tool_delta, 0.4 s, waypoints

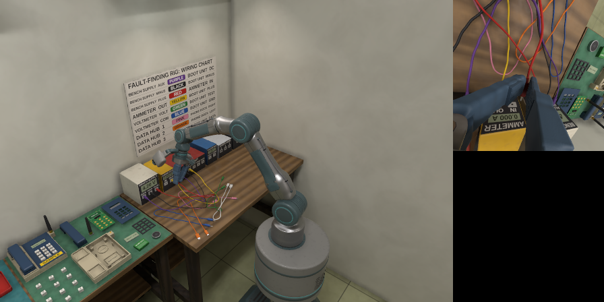R -276 979 1349, -22 94 -25, -62 -33 -71, 7. Base. Camera 1087, -1 51 86, 100 1 0

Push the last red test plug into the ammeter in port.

R452488552499500499498
